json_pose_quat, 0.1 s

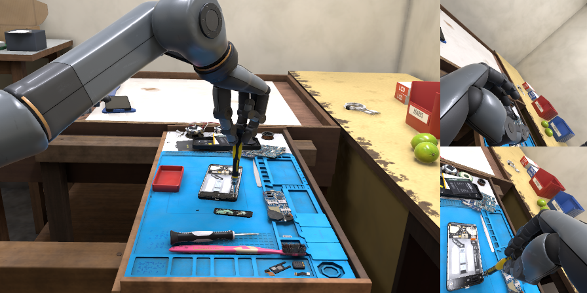R 748 -164 126, 7 2 -100, 94 34 7, 3, tips 16 35 123, 24 56 125, 6 54 125, -14 43 56. L 548 22 160, 89 -45 -2, -45 -89 -5, 43, tips 17 -17 124, 26 -76 125, 6 -76 125, -13 -40 67. Camera 451 -746 353, 39 85 -36, 91 -40 3
{"right": {"position": [0.748, -0.164, 0.126], "rotation": [0.022, 0.573, 0.819, 0.029], "gripper": 0.003, "thumb": [0.016, 0.035, 0.123], "index": [0.024, 0.056, 0.125], "middle": [0.006, 0.054, 0.125], "ring": [-0.014, 0.043, 0.056]}, "left": {"position": [0.548, 0.022, 0.160], "rotation": [0.147, 0.691, -0.183, 0.683], "gripper": 0.043, "thumb": [0.017, -0.017, 0.124], "index": [0.026, -0.076, 0.125], "middle": [0.006, -0.076, 0.125], "ring": [-0.013, -0.040, 0.067]}}

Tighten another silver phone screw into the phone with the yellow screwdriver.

{"right": {"position": [0.749, -0.162, 0.123], "rotation": [0.030, 0.759, 0.649, 0.027], "gripper": 0.000, "thumb": [0.017, 0.046, 0.120], "index": [0.024, 0.049, 0.122], "middle": [0.006, 0.049, 0.123]}, "left": {"position": [0.549, 0.023, 0.160], "rotation": [0.147, 0.692, -0.183, 0.683], "ring": [-0.013, -0.040, 0.066]}}
